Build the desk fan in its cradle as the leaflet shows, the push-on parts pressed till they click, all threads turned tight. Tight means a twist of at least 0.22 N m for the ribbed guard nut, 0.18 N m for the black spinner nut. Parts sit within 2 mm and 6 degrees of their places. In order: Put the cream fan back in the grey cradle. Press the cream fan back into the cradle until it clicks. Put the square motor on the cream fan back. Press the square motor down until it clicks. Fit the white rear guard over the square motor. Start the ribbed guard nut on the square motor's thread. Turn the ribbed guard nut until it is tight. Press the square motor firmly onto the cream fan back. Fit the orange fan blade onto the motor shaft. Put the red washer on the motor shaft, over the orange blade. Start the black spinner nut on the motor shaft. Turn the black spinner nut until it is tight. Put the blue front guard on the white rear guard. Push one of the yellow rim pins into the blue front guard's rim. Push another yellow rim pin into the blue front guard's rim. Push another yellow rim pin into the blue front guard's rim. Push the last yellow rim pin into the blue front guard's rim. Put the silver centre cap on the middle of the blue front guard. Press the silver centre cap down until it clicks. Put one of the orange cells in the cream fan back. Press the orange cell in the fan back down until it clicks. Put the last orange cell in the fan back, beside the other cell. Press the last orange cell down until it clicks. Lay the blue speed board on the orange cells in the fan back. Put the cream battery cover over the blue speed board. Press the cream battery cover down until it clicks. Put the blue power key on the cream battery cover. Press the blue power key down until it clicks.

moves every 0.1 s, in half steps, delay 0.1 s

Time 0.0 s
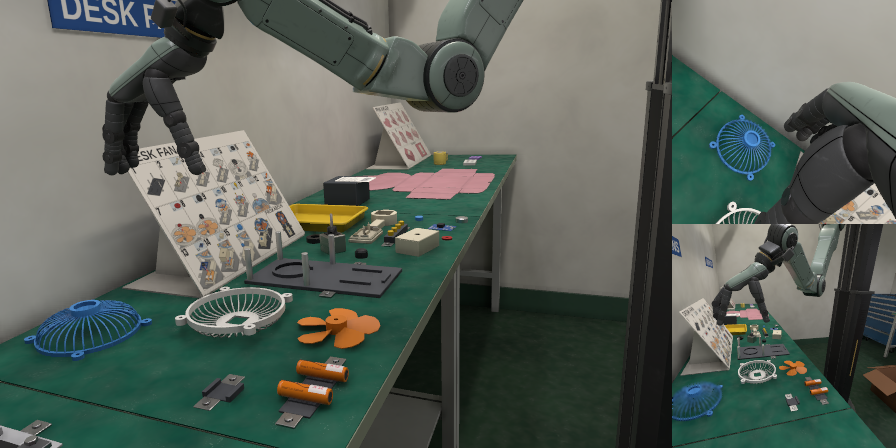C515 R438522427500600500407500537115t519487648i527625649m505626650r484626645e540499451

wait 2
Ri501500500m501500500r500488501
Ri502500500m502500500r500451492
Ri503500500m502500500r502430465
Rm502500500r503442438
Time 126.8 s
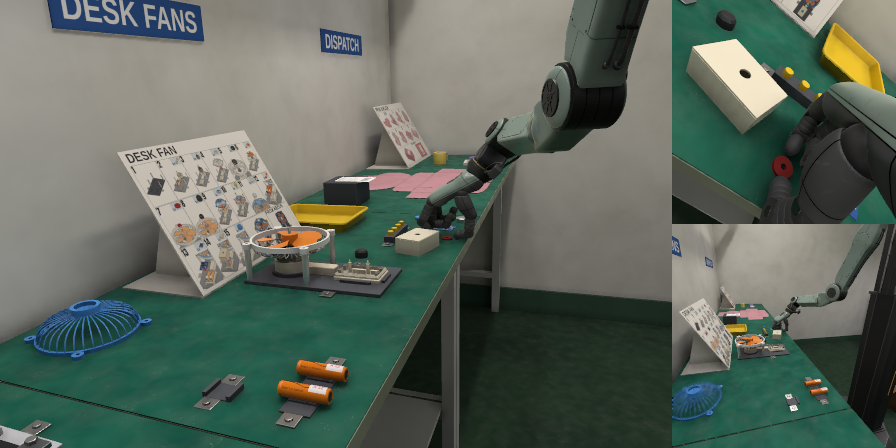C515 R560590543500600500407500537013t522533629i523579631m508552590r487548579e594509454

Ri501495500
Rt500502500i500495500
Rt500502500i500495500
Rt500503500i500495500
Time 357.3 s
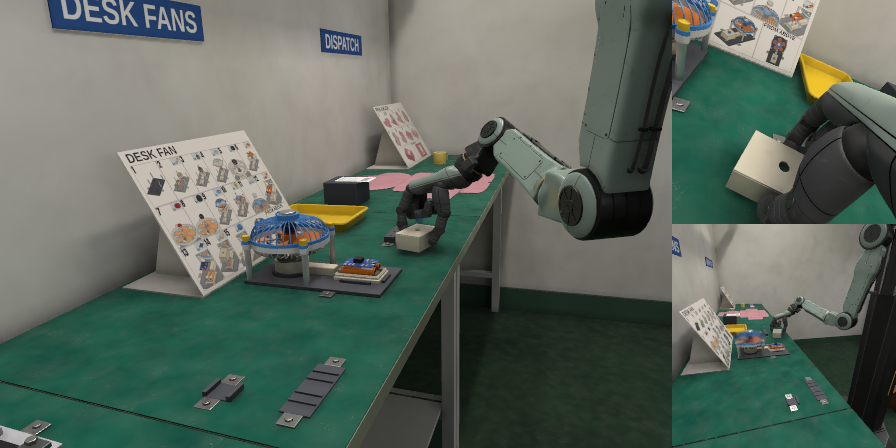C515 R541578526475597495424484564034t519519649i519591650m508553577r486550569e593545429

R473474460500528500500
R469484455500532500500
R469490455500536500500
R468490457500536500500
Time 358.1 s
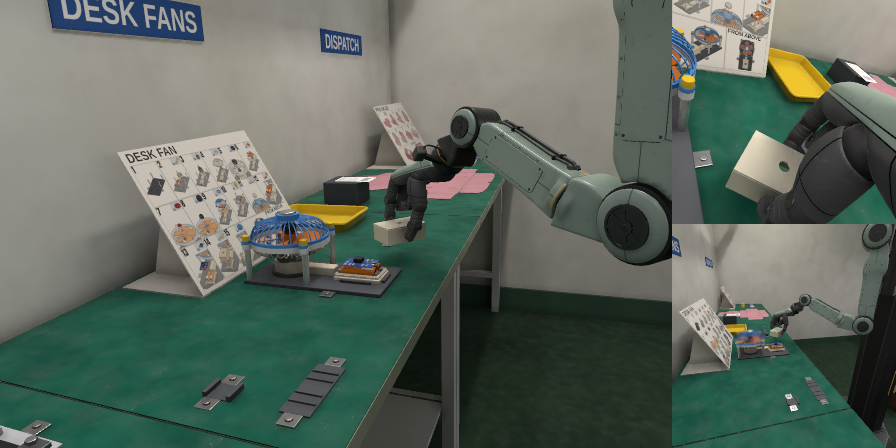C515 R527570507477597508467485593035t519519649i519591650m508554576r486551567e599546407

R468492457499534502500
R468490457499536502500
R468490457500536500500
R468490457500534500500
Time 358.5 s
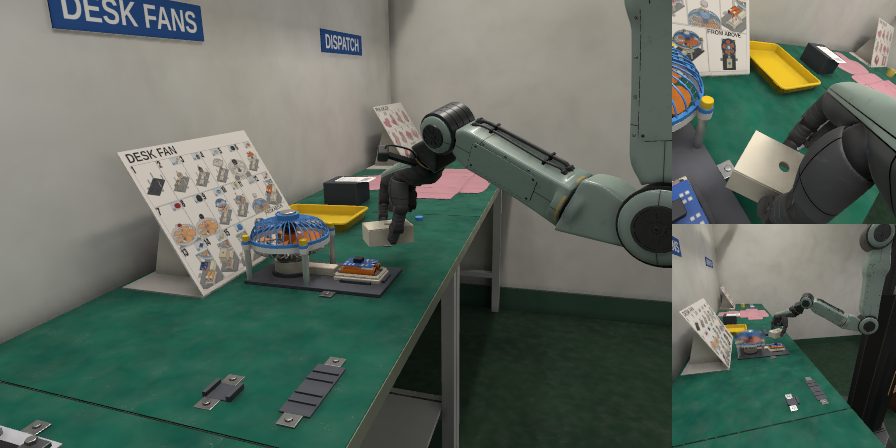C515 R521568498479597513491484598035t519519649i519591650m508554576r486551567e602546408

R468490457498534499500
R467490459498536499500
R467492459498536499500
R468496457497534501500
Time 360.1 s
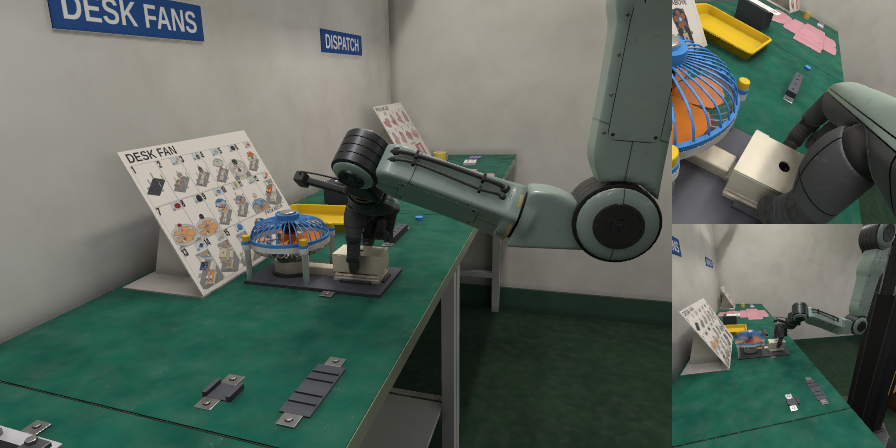C515 R508577481487597521539485591035t519519649i519591650m508554576r486551567e588546416

R498508499
hold
hold
hold
Rt501508499i501492499
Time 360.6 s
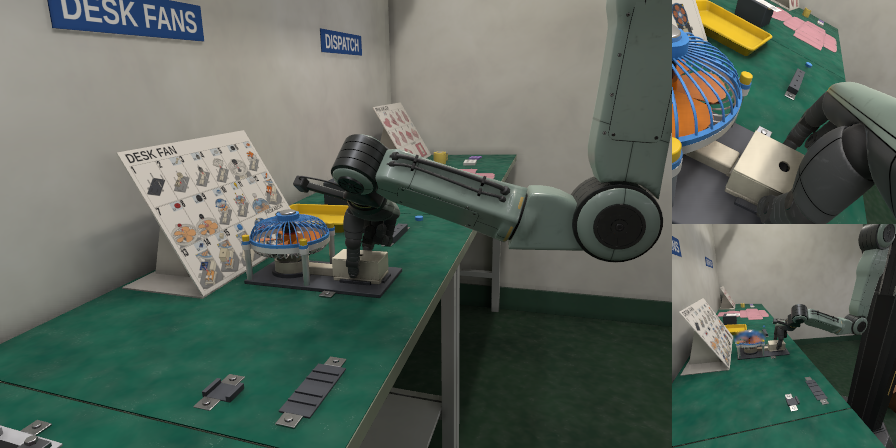C515 R508578481487597521539485591035t519519649i519591650m508554576r486551567e588546416

Rt499500500i500499500
Rt500499500i500501500
R500498500
Rt501500500i500501500
Rt500499500i500501500
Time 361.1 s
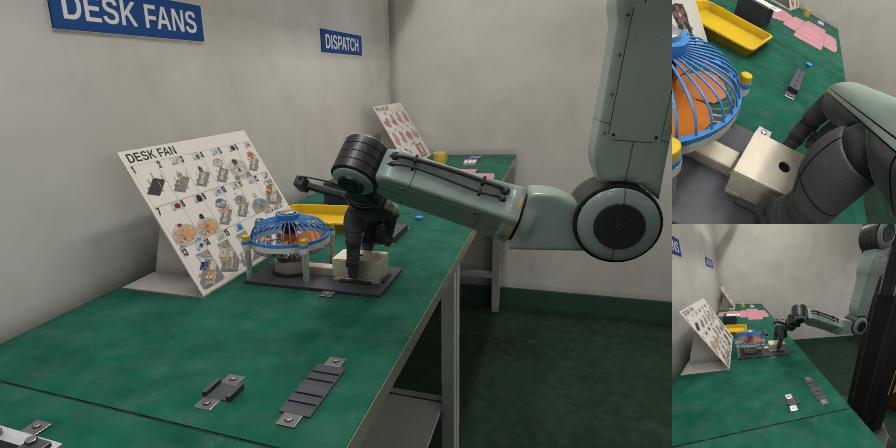C515 R508578481487597521539485591038t519517649i519593650m508554576r486551567e588546416

Rt500495500i500505500m500500501r500500501
Rt500494500i500508500m500499506r500498506
Rt500496500i500506500m500498509r500497508
Rt500499500m500498509r500497508
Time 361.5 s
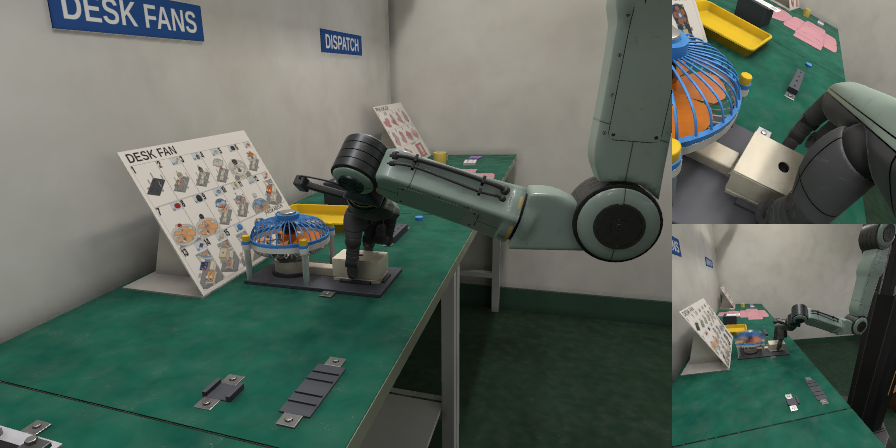C515 R508578481487597521539485591045t519512649i519599650m508553580r486550571e588546416

Rm500500507r500499506
Rr500500504
Rm500501503
hold
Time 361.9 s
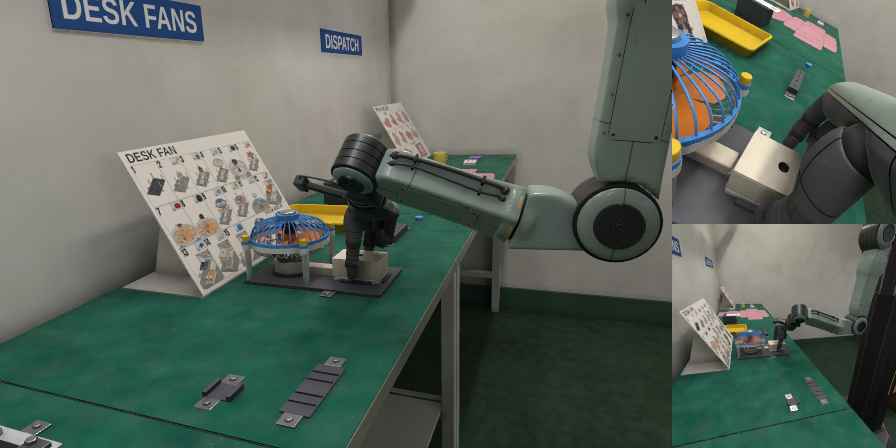C515 R508578481487597521539485591046t519512649i519600650m508552589r486548579e588546416

R500490500r500500501
R502472501
R501462503498498499500
R501462505495496497500
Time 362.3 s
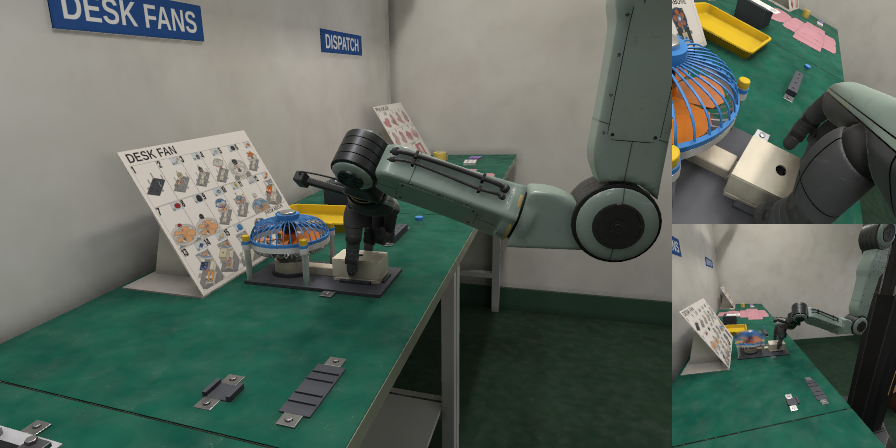C515 R508574481487597521538485591046t519512649i519600650m508553590r486548580e587546416

R505472515491492495500
R508486526486486492500
R512496531484482488500
R512498533483480485500
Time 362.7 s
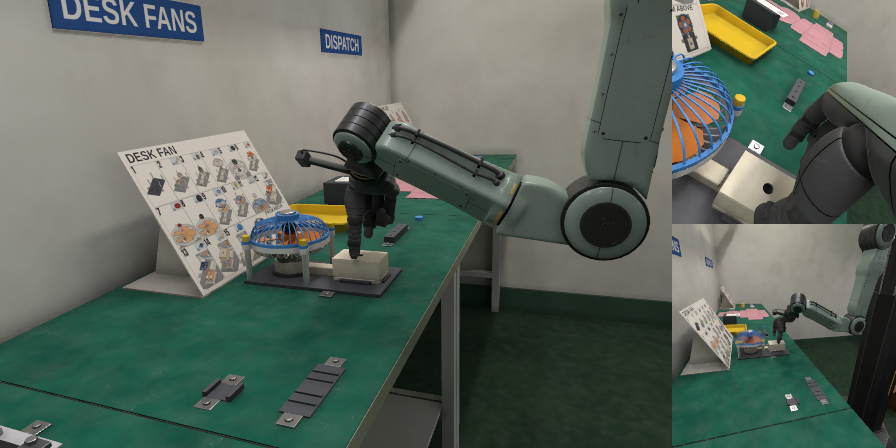C515 R510569486491599510528493596046t519512649i519600650m508553590r486548580e584546418

R510502530485480486500
R507506523488482488500
R504504516492488493500
hold
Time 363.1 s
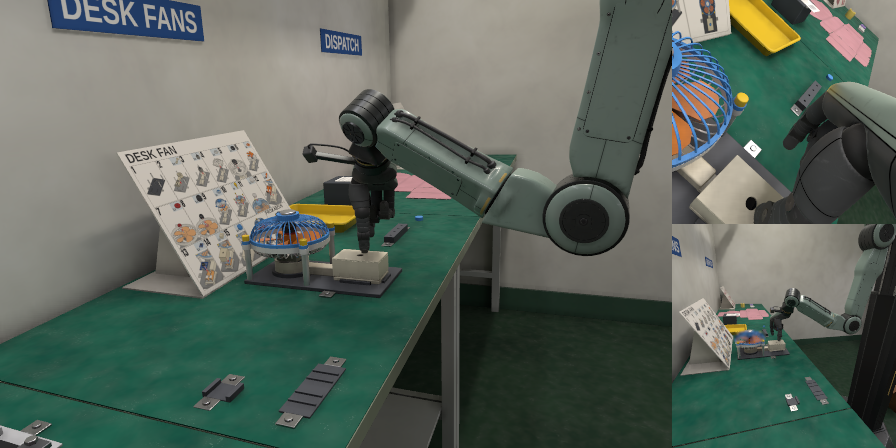C515 R512570491499600500515500599046t519512649i519600650m508553590r486548580e582545421

R502500501
hold
hold
R500510500
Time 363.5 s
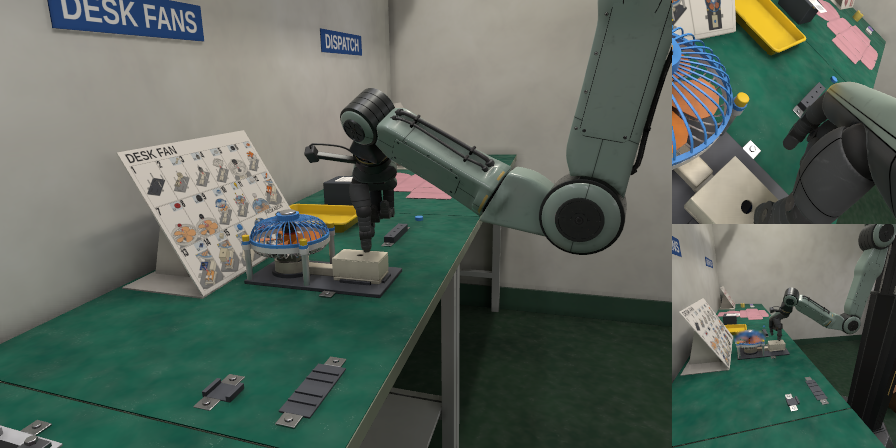C515 R512570491499600500515500599046t519512649i519600650m508553590r486548580e582545421

R499518502
R499520502
R500518500
R501524498499500497500
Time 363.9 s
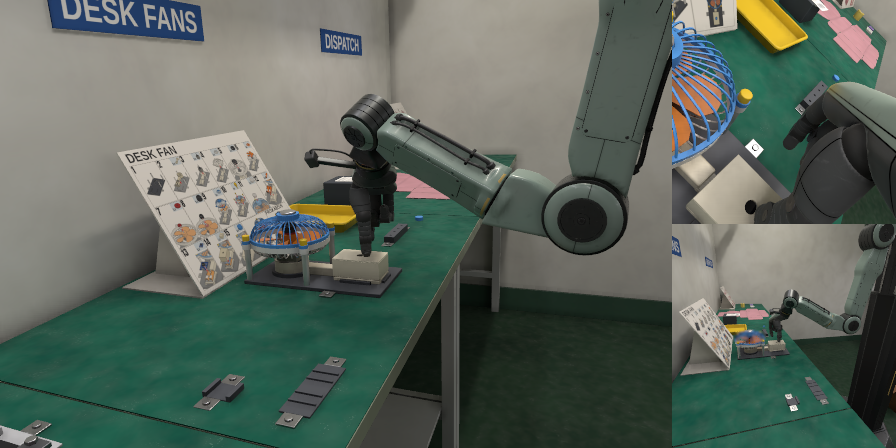C515 R512572491499600500515500599047t518511649i519600650m508553590r486548580e582545421

R501528498t501502500
R501528498
Rt502502500
R501526498t502502501
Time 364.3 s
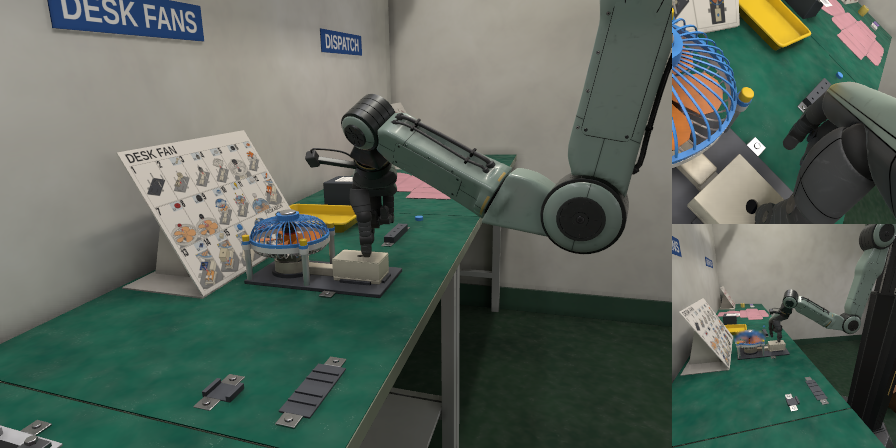C515 R512573491498600497515503599046t518511648i519600650m508553590r486548580e582545422

hold
R501522498t503503501
R501506498
R501490498t503503501
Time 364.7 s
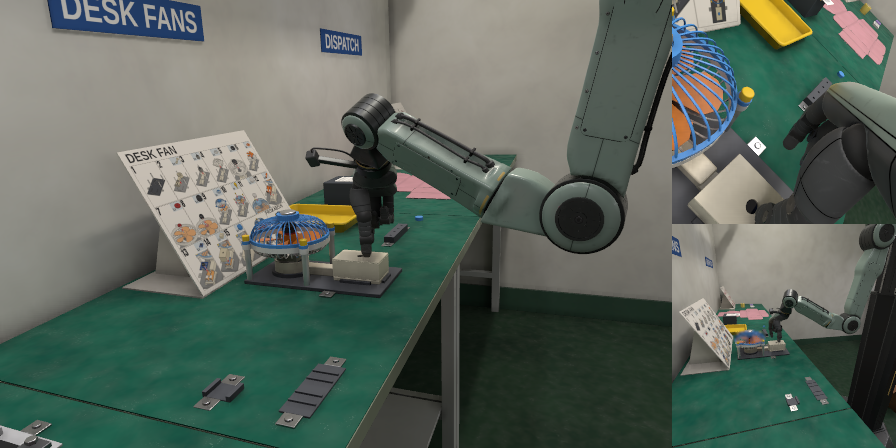C515 R512573491499600497515503599045t519512649i519600650m508553590r486548580e581545422

R500474500
R501466498t500499500
R501478498t499498500
R500492500
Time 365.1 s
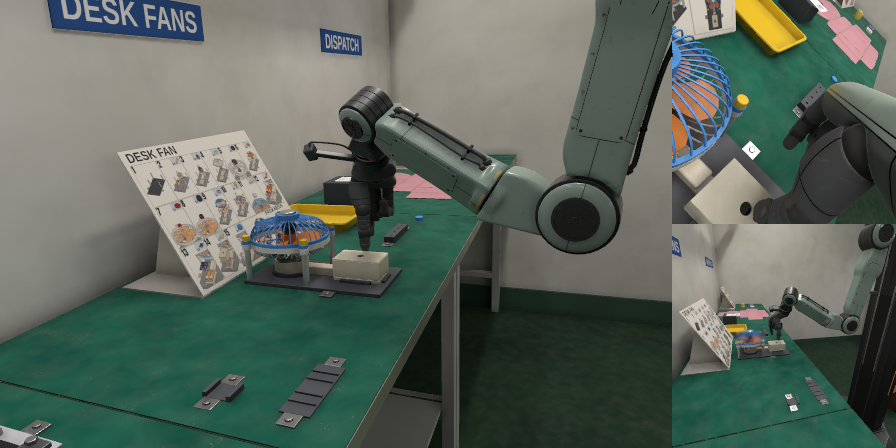C515 R512567491500600499515501599044t521513649i519600650m508553590r486548580e580545422

Rt499499500
hold
R501498503t499501500i500498500
R507482516502496501500t499505500i500495500
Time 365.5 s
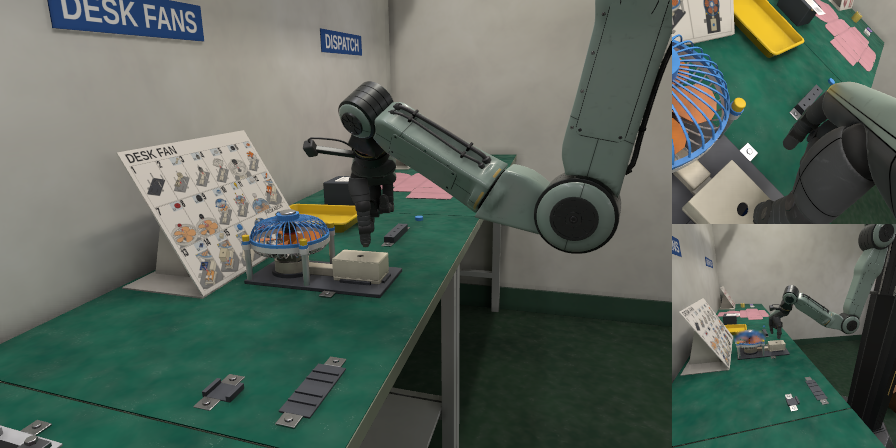C515 R512567491500600500515500599045t520512649i519600650m508553590r486548580e580545422

R514468534500492500500t500508500i500492500
R524476561500486500500t500510500i500490500
R533494584500480500500t500511500i500489500
R540502592500478500500t500510500i500495500
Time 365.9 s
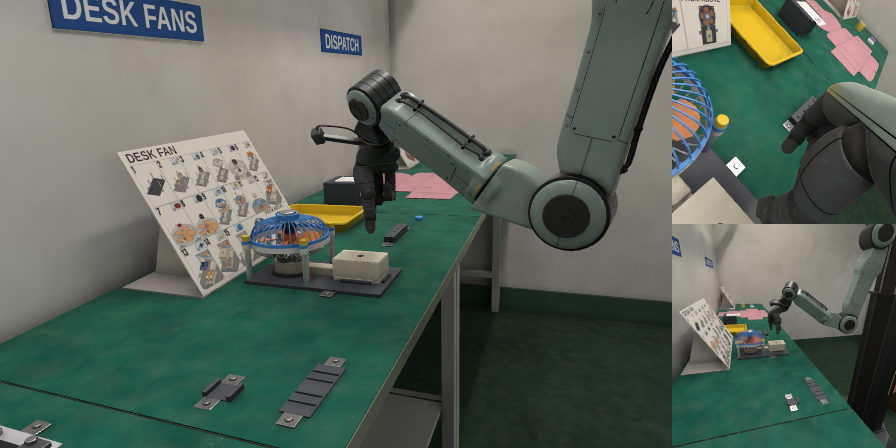C515 R517563504500600499505501600029t519523649i519588650m508553590r486548580e580545426

R540504592502478501500t500503500i500495500
R540504592502478501500t500503500i500496500
R539502594502478501500t500503499i500495499m500500499
R539504594502478501500t500502500i500499500m499500500
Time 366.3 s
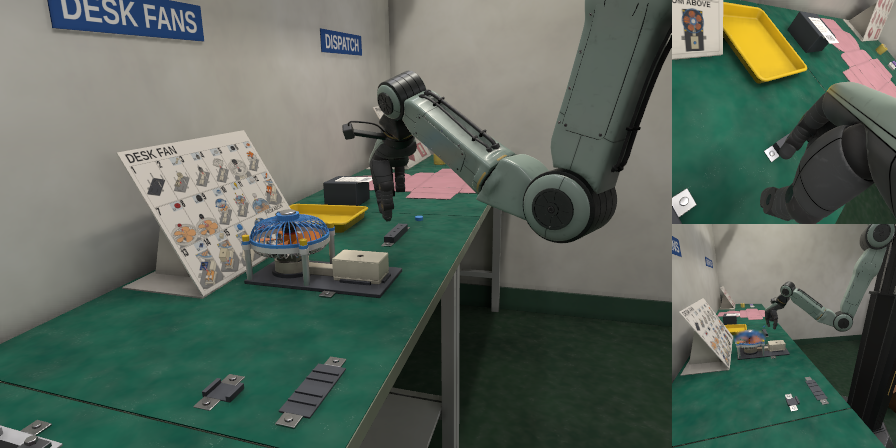C515 R526563524500600499487501599020t519529649i520583650m508553589r486548580e580543434

R539504594503478499500t500501500i500499500
R539504594503478499500
R539502594502478501500
R539502594502478501500
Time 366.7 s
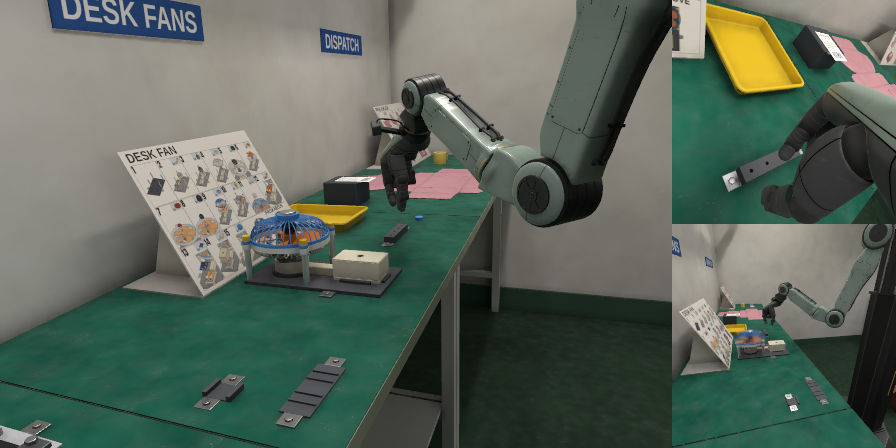C515 R534564545500600499470501596019t519529649i520582650m507552589r486548580e580540446

R539504594502478501500
R539504594502478501500
R539504594502478501500
R539502594502478501500
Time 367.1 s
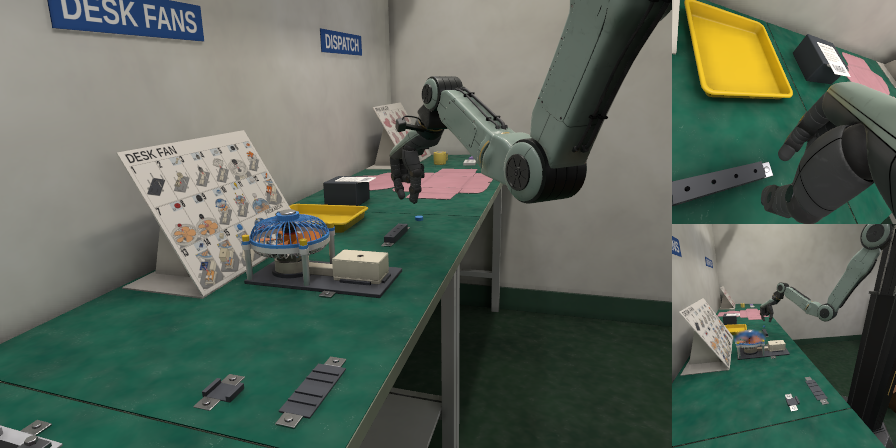C515 R542565563500600499456501590019t519529649i520582650m507552589r486548580e582533462

R538504591502478501500
R536506587502480501500
R533510581502482501500
R524522557503486499500
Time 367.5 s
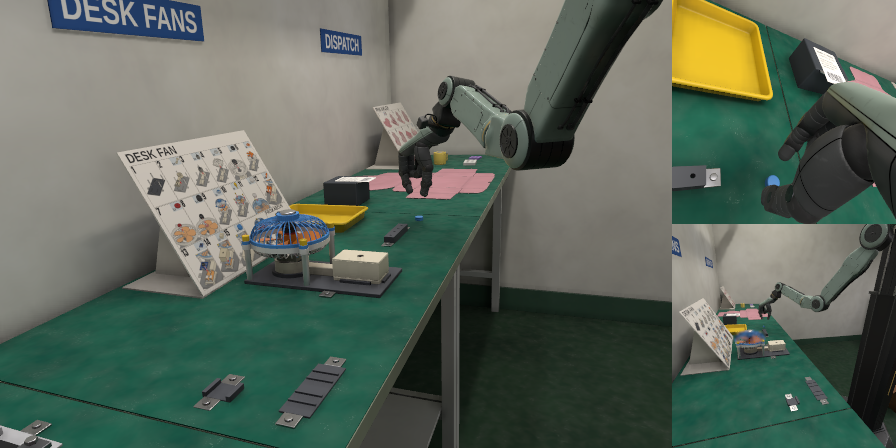C515 R551566585500600499441501581019t519529649i520582650m507552589r486548580e585521480

R513538529503492499500
R502532508
R500512500
hold
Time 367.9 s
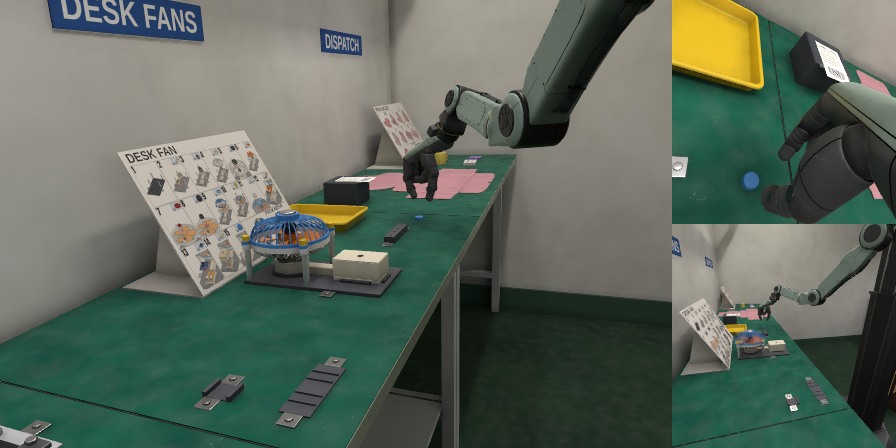C515 R553572589500600500438501578019t519529649i520582650m507552589r486548580e586518483

hold
R495522497
R491542492
R489548491
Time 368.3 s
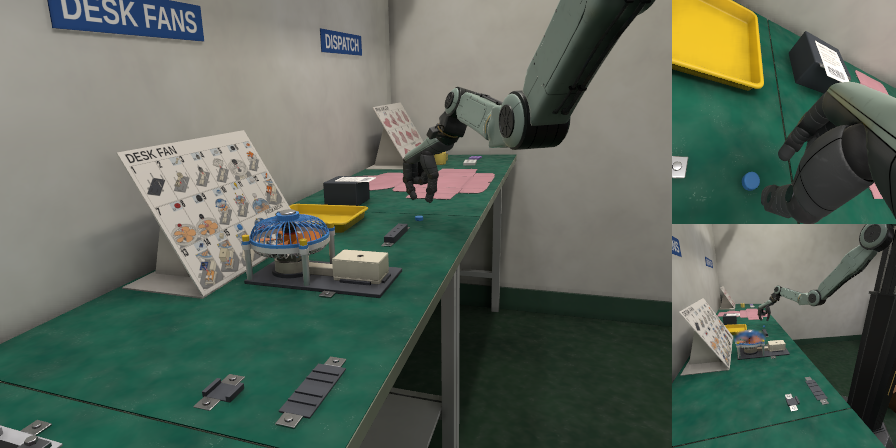C515 R552575589500600500438500579019t519529649i520582650m507552589r486548580e586519482

R491544495
R497534498
R499524497
R500512500
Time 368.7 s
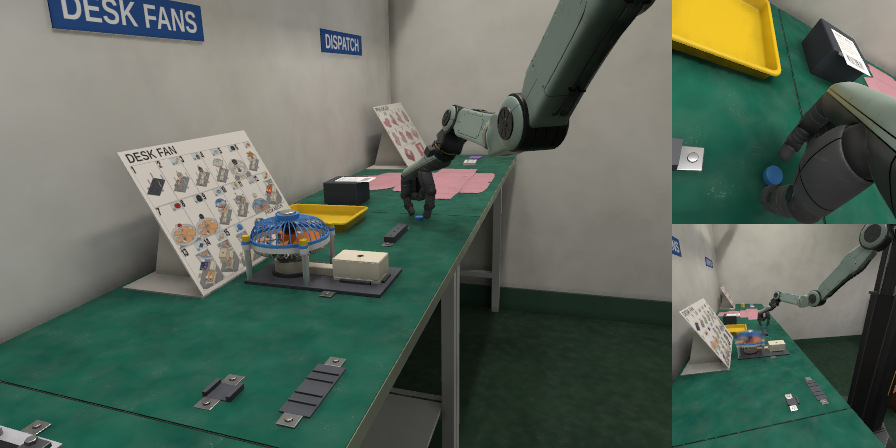C515 R551584588500600500438500579019t519529649i520582650m507552589r486548580e585520482

hold
Ri500501500
hold
Rt500503500i500499500
Rt500506500i500496500
hold
